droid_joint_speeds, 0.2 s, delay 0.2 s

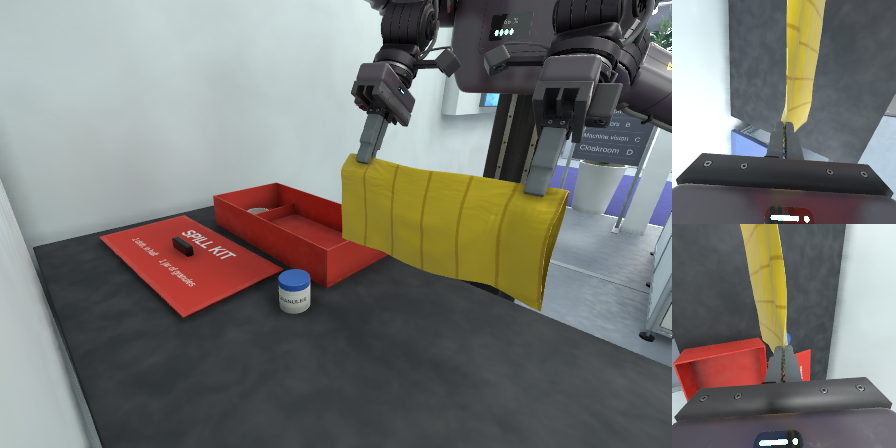R joints 106 44 -110 138 -79 -25 97, 399 -154 261, 44 -4 -90, 90 -6 44, 2. L joints 21 29 -55 132 43 -109 105, 417 79 261, 44 -3 -90, -90 7 -44, 2. Torso joints 838. Base. Camera 835 96 354, -76 -53 -38, -58 82 3

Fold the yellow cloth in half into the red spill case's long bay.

[-0.02, 0.09, -0.01, 0.02, 0.05, -0.05, -0.08, 1.00, 0.03, -0.01, -0.02, -0.01, -0.02, -0.01, 0.03, 0.99, 0.000, 0.000, 0.000, 0.00]
